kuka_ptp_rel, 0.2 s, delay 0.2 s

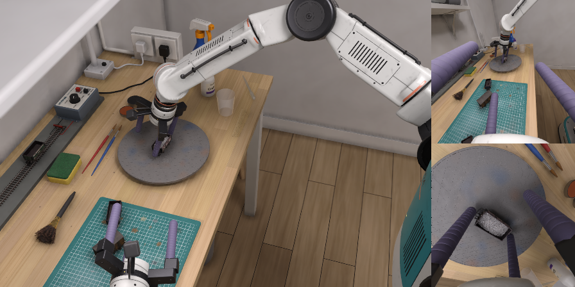R joints 118 20 20 70 -32 -44 126, 809 -306 858, 32 -3 -95, 94 -8 32, 98. L joints 127 52 29 107 63 -51 61, 636 116 1045, 30 -95 -7, -95 -31 7, 116. Torso joints 691. Camera 325 555 1767, 23 -68 -69, -95 -30 -2

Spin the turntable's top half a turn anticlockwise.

R: PTP_REL {A1 1.51, A2 -0.08, A3 -0.22, A4 0.51, A5 0.88, A6 -1.13, A7 0.33}
